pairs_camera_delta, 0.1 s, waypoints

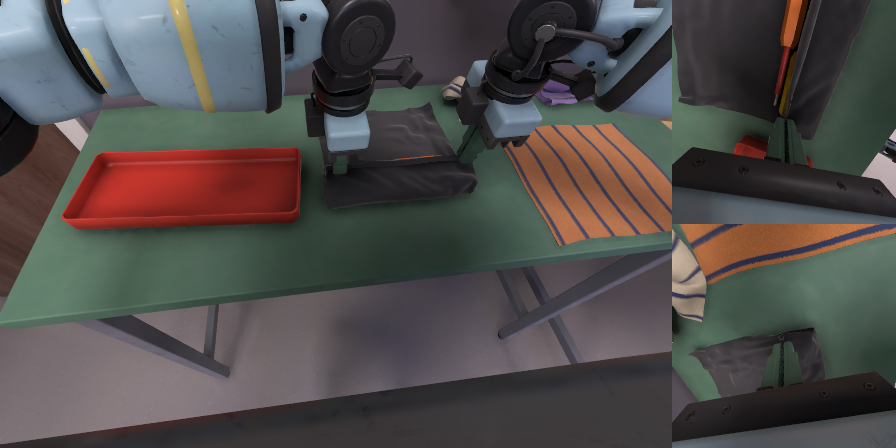R 208 -112 474, -1 45 89, 12 89 -45, 3. L 5 -92 459, -2 45 89, 13 88 -45, 2. Base. Head -7 56. Camera 380, 0 -56 -83

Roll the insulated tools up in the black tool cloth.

R: position x=-2 y=-12 z=+14 rotation rx=+1.4 ry=+0.0 rz=+0.0 grip=+3 | L: position x=-3 y=-11 z=+14 rotation rx=+1.5 ry=-0.3 rz=+0.2 grip=-2 | base forward=+0 left=+0 turn_left=+0.0 | head pan=+0.4 tilt=-0.2
